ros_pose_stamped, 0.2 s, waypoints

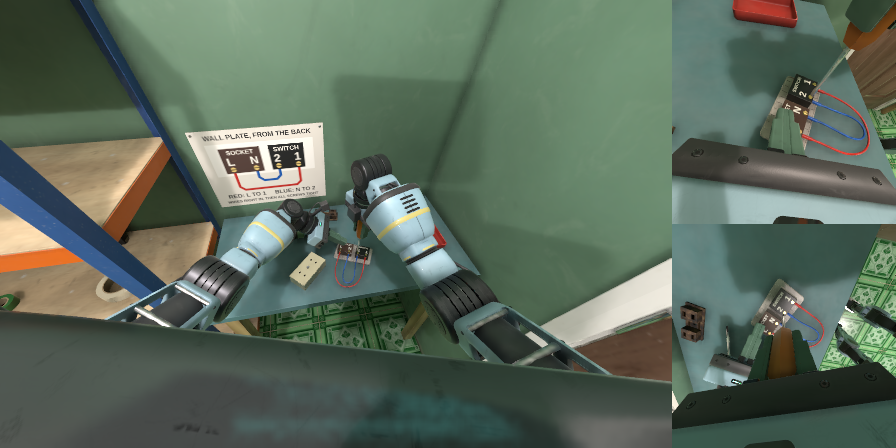R 525 -21 948, 4 3 -100, -77 -63 -5, 23. L 564 33 844, 5 -80 -60, -100 -6 0, 0. Base. Head 6 47. Camera 86 8 1443, 68 7 -73, 10 -100 0
right_pose: {position: {x: 0.5249, y: -0.0210, z: 0.9484}, orientation: {x: -0.904, y: 0.428, z: -0.010, w: 0.023}}
right_gripper: {position: 0.0229}
left_pose: {position: {x: 0.5639, y: 0.0327, z: 0.8440}, orientation: {x: 0.649, y: -0.614, z: 0.327, w: 0.308}}
left_gripper: {position: 0.0000}
base: {forward: 0.0000, left: 0.0000, turn_left: 0.000}
head: {pan: 0.099, tilt: 0.822}

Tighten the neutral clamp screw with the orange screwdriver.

right_pose: {position: {x: 0.5245, y: -0.0170, z: 0.9484}, orientation: {x: -0.975, y: 0.222, z: -0.009, w: 0.017}}
right_gripper: {position: 0.0000}
left_pose: {position: {x: 0.5616, y: 0.0346, z: 0.8382}, orientation: {x: 0.648, y: -0.618, z: 0.320, w: 0.309}}
base: {forward: 0.0005, left: -0.0002, turn_left: 0.000}
